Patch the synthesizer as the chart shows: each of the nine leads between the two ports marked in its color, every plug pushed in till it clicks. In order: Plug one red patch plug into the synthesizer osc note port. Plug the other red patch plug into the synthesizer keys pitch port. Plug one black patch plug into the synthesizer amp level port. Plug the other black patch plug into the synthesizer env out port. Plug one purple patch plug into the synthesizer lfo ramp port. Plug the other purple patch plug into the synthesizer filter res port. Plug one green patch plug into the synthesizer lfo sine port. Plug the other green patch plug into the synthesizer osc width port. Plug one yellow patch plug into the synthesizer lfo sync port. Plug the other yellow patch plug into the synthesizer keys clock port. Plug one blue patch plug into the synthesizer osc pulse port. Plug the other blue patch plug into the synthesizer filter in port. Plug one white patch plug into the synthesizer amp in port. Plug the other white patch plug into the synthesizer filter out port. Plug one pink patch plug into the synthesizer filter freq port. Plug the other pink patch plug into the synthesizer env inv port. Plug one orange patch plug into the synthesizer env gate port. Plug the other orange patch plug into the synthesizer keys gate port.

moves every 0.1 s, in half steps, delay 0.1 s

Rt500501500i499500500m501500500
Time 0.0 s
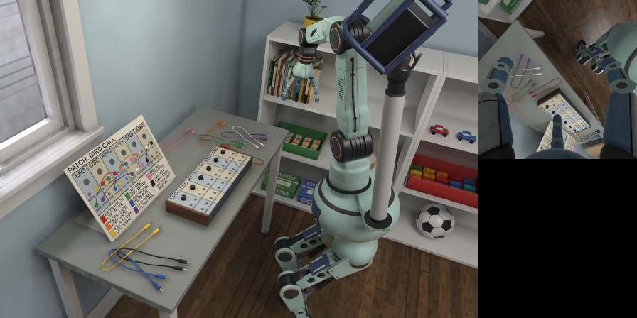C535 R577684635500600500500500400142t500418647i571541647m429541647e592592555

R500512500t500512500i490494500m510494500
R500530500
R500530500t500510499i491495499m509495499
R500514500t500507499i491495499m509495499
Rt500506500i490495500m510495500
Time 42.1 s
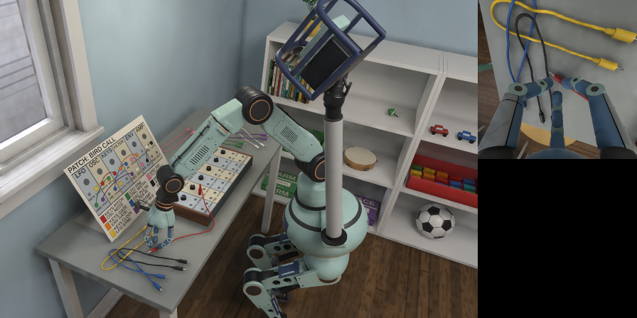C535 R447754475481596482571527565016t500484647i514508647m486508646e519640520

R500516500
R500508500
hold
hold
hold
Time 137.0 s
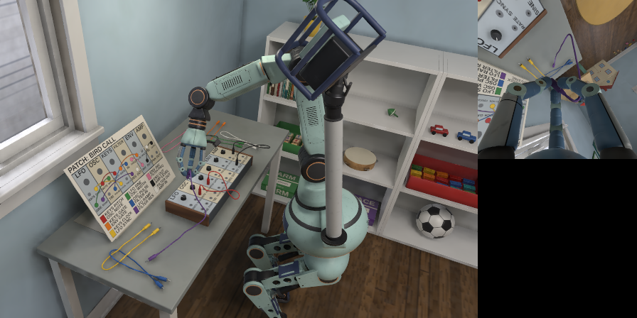C535 R474703511490582444504444417012t500481648i512502646m489503646e558615543

R554584552489492480500
R539594537490494483500
R523592521492496488500
R514582513497498492500
R508564508
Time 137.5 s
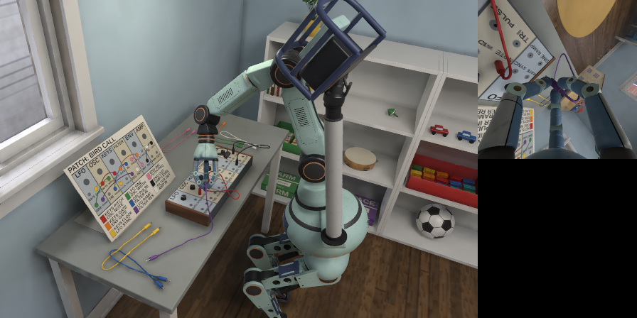C535 R485724520504576436499436423012t500481648i512502646m489503646e546619547

R505542504
R501526503
R500514500
R500506500
hold
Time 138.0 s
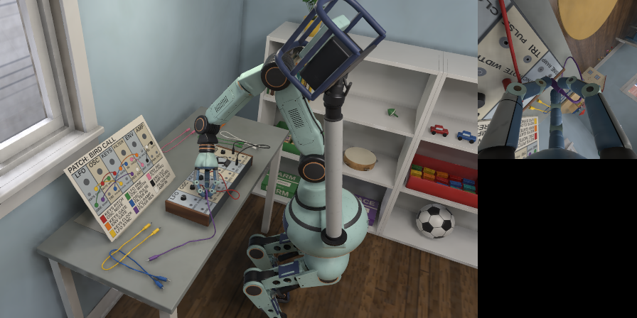C535 R486735522506576436499436423012t500481648i512502646m489503646e539623549

hold
R500500500
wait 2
R504510502
R505518502499500502500
R504518502
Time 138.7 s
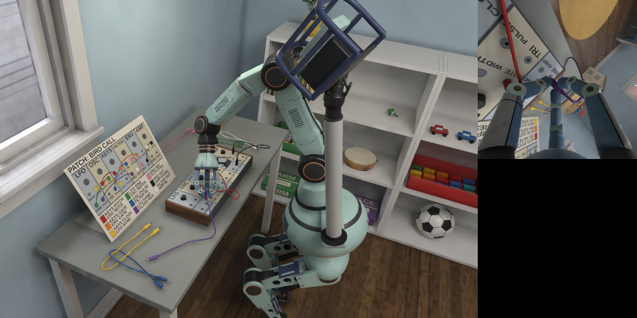C535 R486735522505577436499436423012t500481648i512502646m489503646e539623549

R502512501
R500510500
R499508502
R500506500
hold
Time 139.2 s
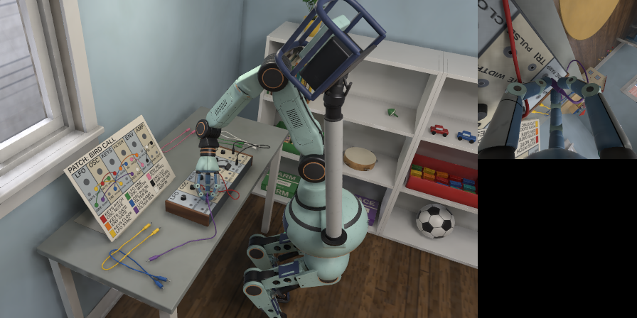C535 R487739522505576436499436424012t500481648i512502646m489503646e537624549

hold
hold
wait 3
R499502502
R500502504
R499502506
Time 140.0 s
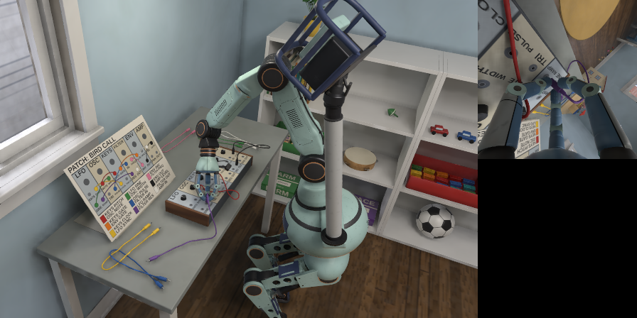C535 R487740522505576436499436423012t500481648i512502646m489503646e537624549

R499502506
hold
hold
R500502500
hold
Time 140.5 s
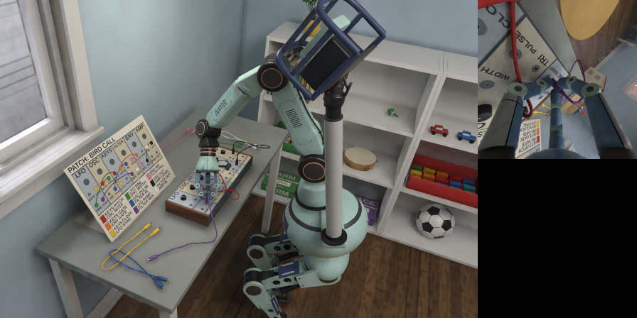C535 R487740523505576436499435424011t500482647i512502646m489503646e537625550

hold
hold
hold
hold
hold
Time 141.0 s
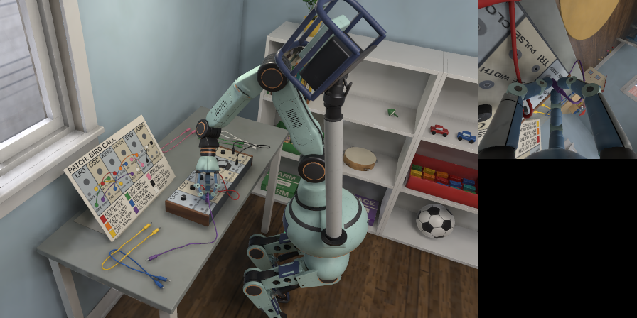C535 R487740523505576435499435424011t500482647i512502646m489503646e537625550

R500504500
R499508502
R499508502
R499508502
R500508500
